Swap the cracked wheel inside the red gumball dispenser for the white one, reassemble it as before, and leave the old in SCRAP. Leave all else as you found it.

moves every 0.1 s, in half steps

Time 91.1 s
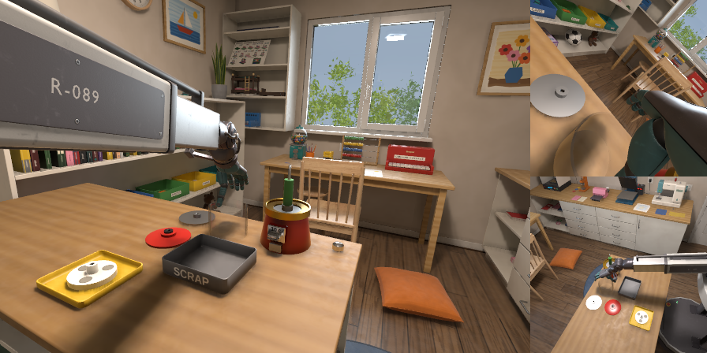C514 R474564445500600500516500599093t514470611i522623605m504624610r487624606l470617586e468511392

R516398496t502500498
R527394494t500501502i500498502m500498502r500500501l501498502
R545398490t500506505i500495504m500495504r500496504l502494506
R559406487t500511507i500492507m500491507r500493506l501491509
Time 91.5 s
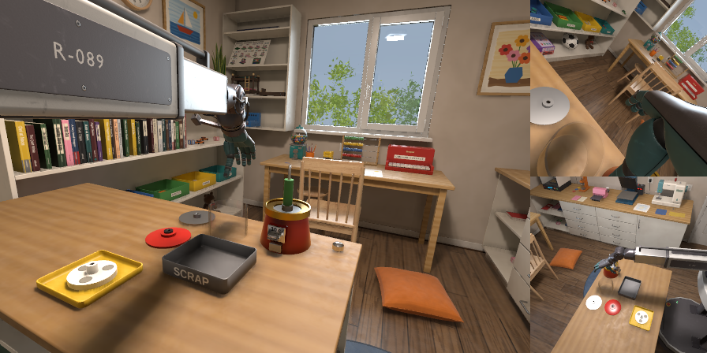C514 R480542443500600500516500599093t515473613i522620608m504621613r487622608l471614588e473493391

R574418483t500513506i500490507m500490507r500490507l501490509
R585434479498500500500t500509504i500489507m500489507r500489507l500490508
R596446478i500489506m500489506r500489507l500491507
R601452477t500502501i500489506m500489504r500489505l500491505
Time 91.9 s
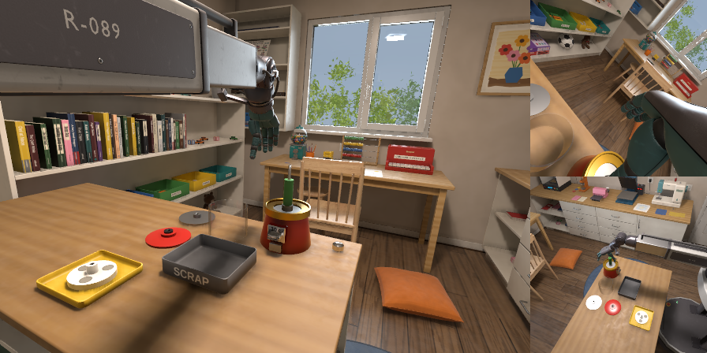C514 R499528438500600500516500599093t515485619i521607617m504607622r487609617l471602598e487480388

R599462477t500502501i500490505m500489502r500489503l501492504
R592472479t500505503i500490504m500489501r500489501l501493503
R572500484t500508502i500492502m500490500r500490500l500497502
R551524488t500510501i500492502m500490500r500490500l500500501
